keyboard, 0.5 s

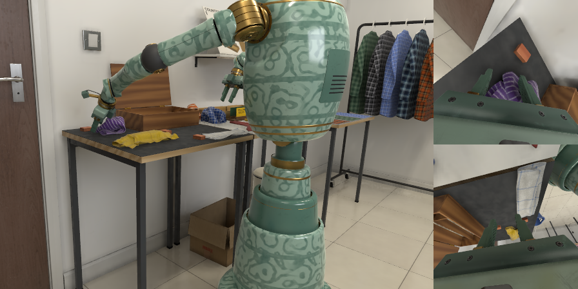R 55 143 1633, -35 86 -36, 75 3 -66, 40. L -497 255 1409, -46 79 41, 13 -39 91, 56. Base. Camera 1094, 1 22 98, 100 -4 0

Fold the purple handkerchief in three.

L> a3 f11 w4
